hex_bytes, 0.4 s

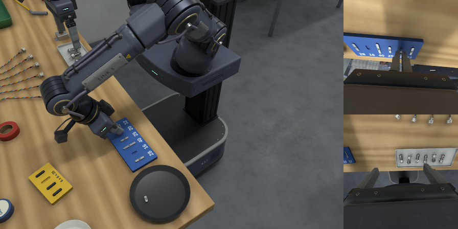R -315 440 732, 0 100 0, -60 0 80, 110. L -156 597 494, 40 87 30, -59 -1 81, 5. Camera 1431, 0 74 68, 100 0 0

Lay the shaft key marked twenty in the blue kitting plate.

8007FF80080080080000081A7F983A800800800FFF
